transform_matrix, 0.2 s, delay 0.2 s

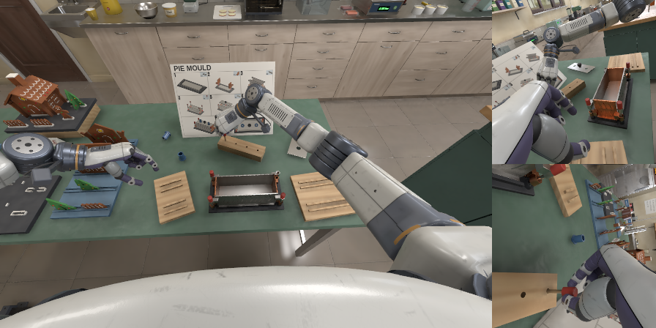R 671 58 88, 41 24 -88, -50 86 0, 3, tips 15 33 124, 16 57 126, 6 44 72, -10 40 63, -21 39 57. L 412 262 198, -13 -45 -88, -60 74 -29, 26, tips 15 -18 124, 15 -75 126, 7 -44 74, -10 -40 66, -22 -39 59. Base. Head -3 55. Camera 122 -4 646, 57 -3 -82, -5 -100 0
right matrix: -0.758 -0.505 0.413 0.671 -0.444 0.863 0.241 0.058 -0.478 0.000 -0.878 0.088; gripper: 0.003; thumb: 0.015 0.033 0.124; index: 0.016 0.057 0.126; middle: 0.006 0.044 0.072; ring: -0.010 0.040 0.063; little: -0.021 0.039 0.057
left matrix: -0.785 -0.605 -0.133 0.412 -0.494 0.742 -0.453 0.262 0.373 -0.290 -0.881 0.198; gripper: 0.026; thumb: 0.015 -0.018 0.124; index: 0.015 -0.075 0.126; middle: 0.007 -0.044 0.074; ring: -0.010 -0.040 0.066; little: -0.022 -0.039 0.059
base: 0.000 0.000 0.000
head: -0.051 0.961

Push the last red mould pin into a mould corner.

right matrix: -0.758 -0.505 0.413 0.671 -0.444 0.863 0.241 0.058 -0.478 0.000 -0.878 0.106; gripper: 0.000; thumb: 0.016 0.042 0.121; index: 0.017 0.048 0.123; middle: 0.006 0.044 0.067; ring: -0.009 0.040 0.059; little: -0.021 0.039 0.054
left matrix: -0.785 -0.604 -0.133 0.413 -0.494 0.742 -0.453 0.261 0.373 -0.290 -0.881 0.198; gripper: 0.027; thumb: 0.015 -0.018 0.125; index: 0.015 -0.076 0.125; ring: -0.010 -0.040 0.065; little: -0.022 -0.039 0.060
head: -0.052 0.961
